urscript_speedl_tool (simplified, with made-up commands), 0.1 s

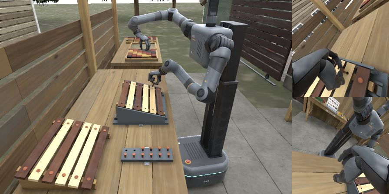R -15 411 1681, 0 100 -1, 87 -1 -49, 43, tips 17 17 124, 26 77 125, 6 76 125, -15 77 121. L 47 602 1353, -23 97 0, 78 19 -60, 1, tips 17 -32 108, 25 -55 109, 6 -44 67, -13 -41 60. Base. Camera 702, 0 47 88, 100 1 0

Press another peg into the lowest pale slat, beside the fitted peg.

right: speedl(in_tool([0.000, 0.000, 0.000, 0.00, 0.00, 0.00]), a=5)
right: rq_move(142)
right: set_thumb([0.000, 0.000, 0.000])
right: set_index([0.000, 0.000, 0.000])
right: set_middle([0.000, 0.000, 0.000])
right: set_ring([0.000, 0.000, 0.000])
left: speedl(in_tool([0.000, -0.008, 0.037, -0.05, 0.08, -0.01]), a=5)
left: rq_move(255)
left: set_thumb([0.000, 0.000, 0.000])
left: set_index([0.000, 0.000, 0.000])
left: set_middle([0.000, 0.000, 0.000])
left: set_ring([0.000, 0.000, 0.000])
set_base([0.000, 0.000, 0.00])
